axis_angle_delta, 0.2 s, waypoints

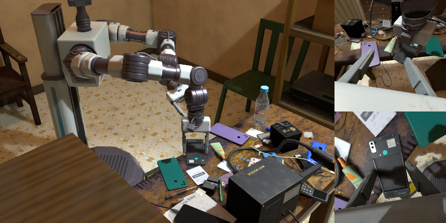R 578 -442 10, 1 -25 -97, -100 -5 1, 76. L 572 -296 100, 58 -71 -40, -81 -52 -26, 80. Camera 564 -1512 874, -7 84 -53, 100 7 -3

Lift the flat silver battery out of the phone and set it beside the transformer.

right position: 0.0 0.1 0.6; rotation: 0.35 -0.93 0.13 0.2; gripper: 6.3
left position: 0.0 0.0 0.0
